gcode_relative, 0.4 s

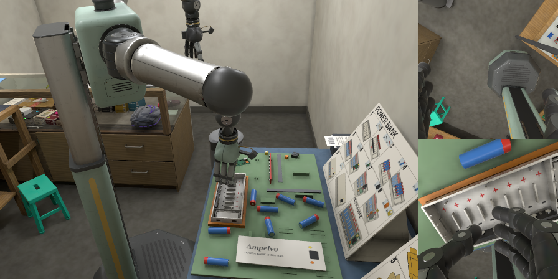R 316 -298 72, -3 2 -100, -71 -71 0, 13, tips 0 -17 146, 23 14 146, 0 14 147, -23 14 146. L 414 298 302, 0 0 -100, 0 -100 0, 126, tips 0 76 145, 23 -74 147, 0 -74 147, -23 -74 147. Base. Camera 0 -1123 735, 26 83 -50, 94 -34 -7

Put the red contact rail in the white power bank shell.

T1 G91 G1 X74.6 Y7.7 Z8.4 A-1.2 B3.3 C-33.4 S12.3
T2 G91 G1 X0.1 Y0.4 Z-0.2
